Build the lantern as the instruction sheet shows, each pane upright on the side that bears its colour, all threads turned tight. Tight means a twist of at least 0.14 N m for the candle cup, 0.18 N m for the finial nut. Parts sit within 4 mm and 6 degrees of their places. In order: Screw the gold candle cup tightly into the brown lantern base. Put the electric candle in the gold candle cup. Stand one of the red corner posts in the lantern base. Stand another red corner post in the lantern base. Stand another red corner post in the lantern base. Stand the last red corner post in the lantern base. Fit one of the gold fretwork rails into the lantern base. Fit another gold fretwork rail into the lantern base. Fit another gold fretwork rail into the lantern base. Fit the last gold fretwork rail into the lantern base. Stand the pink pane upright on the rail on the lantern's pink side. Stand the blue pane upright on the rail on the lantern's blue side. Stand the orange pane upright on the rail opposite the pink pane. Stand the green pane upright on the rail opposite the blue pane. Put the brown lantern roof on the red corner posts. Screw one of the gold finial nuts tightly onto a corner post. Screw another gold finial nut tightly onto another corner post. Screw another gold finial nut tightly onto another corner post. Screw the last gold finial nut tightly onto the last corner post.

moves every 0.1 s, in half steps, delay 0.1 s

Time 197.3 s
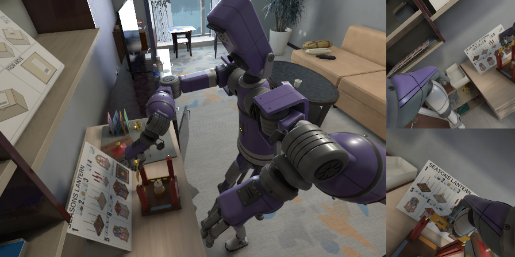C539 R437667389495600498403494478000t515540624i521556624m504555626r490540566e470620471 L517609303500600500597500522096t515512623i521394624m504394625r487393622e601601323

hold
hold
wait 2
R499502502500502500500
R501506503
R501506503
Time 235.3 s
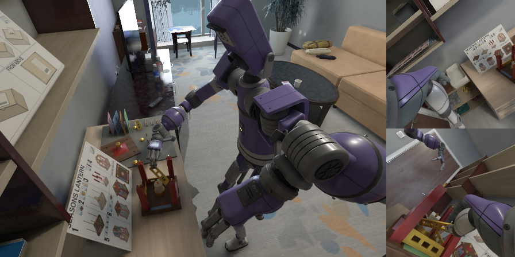C539 R445693417489560421503421439000t515541624i521556625m504555626r490540566e497663519 L517609303500600500597500522096t515512623i521394624m504394625r487393622e601600323

R492480507
R496490503
hold
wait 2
R491494513
R484490528
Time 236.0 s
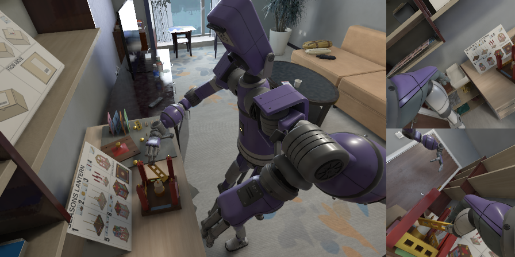C539 R444690418489560421503421439000t515541624i521556625m504555626r490540566e496661521 L517609303500600500597500522096t515512623i521394624m504394625r487393622e601601323

R474484543
R471482548
R471482553503502499500
R472484555506504496500
R480492557511508492500
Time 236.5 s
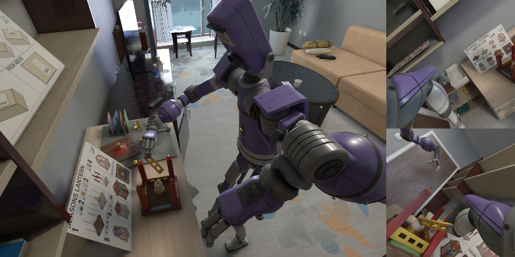C539 R437686430488561422502421438000t515541624i521556625m504555626r490540566e495656527 L517609303500600500597500522096t515512623i521394624m504394625r487393622e601600323

R487498556518510487500
R498506553522512482500
R503510548524516479500
R505512543522516475500
R503512544521516472500
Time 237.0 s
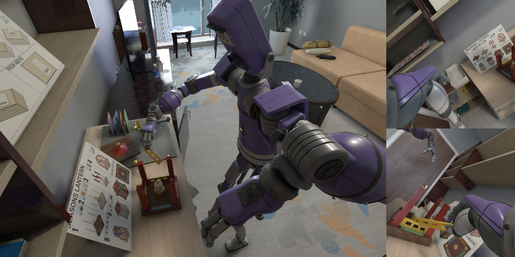C539 R436688445490575435484434426000t515541624i521556625m504555626r490540566e497645538 L517609303500600500597500522096t515512623i521394624m504394625r487393622e601600323

R503512544519518471500
R503512544516518472500
R504512542513518471500
R503512539511520470500
R503514539509520469500
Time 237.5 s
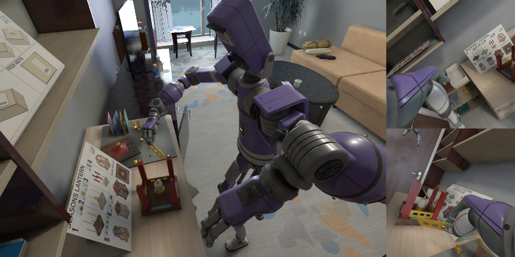C539 R437691456502585447456453423000t515541624i521556625m504555626r490540566e498635544 L517609303500600500597500522096t515512623i521394624m504394625r487393622e601600323

R503514539508520470500
R502514541506520470500
R503512539503520468500
R503512539502522470500
R504514538499522470500
